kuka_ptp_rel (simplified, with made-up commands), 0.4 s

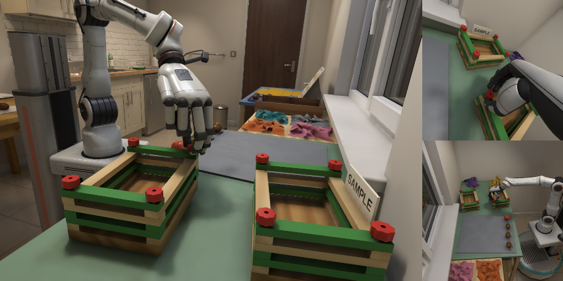R joints 32 -2 108 -28 45 15, 529 -319 129, 0 0 -100, 65 -76 0, 35, tips 21 38 177, 33 95 178, 9 95 178, -14 57 94, -30 55 85. Torso joints 348. Base. Camera 689 -908 347, -18 93 -32, 98 20 4

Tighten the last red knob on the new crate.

GRIP(24.5)
SET_thumb({thumb_x 0.1, thumb_y 5.6, thumb_z 0.0})
SET_index({index_x 0.0, index_y -6.0, index_z 0.0})
SET_middle({middle_x 0.3, middle_y -5.0, middle_z 0.0})
